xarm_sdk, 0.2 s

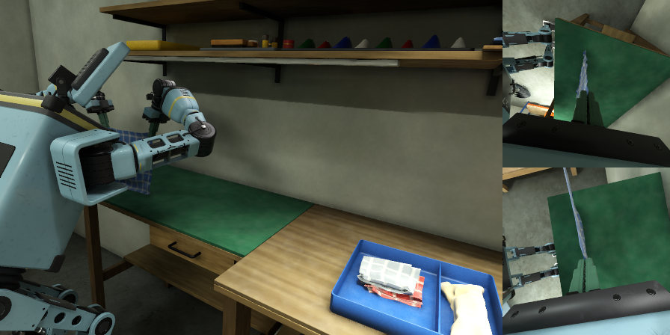R 479 -36 265, 0 38 -93, 100 0 0, 2. L 475 252 264, -1 -38 -93, 100 0 -1, 2. Base. Camera -477 -1053 513, 84 47 -27, 50 -86 5
right.set_servo_cartesian([478.8, -35.9, 264.7, 179.8, -22.1, 89.8])
right.set_gripper_position(13)
left.set_servo_cartesian([474.7, 251.6, 264.2, -179.6, 22.0, 90.1])
left.set_gripper_position(13)
base.move(0.0, 0.0, 0.0)

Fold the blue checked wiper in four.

right.set_servo_cartesian([504.8, -35.9, 240.9, 179.7, -20.8, 89.8])
right.set_gripper_position(8)
left.set_servo_cartesian([500.5, 251.6, 240.3, -179.4, 21.2, 90.2])
left.set_gripper_position(0)
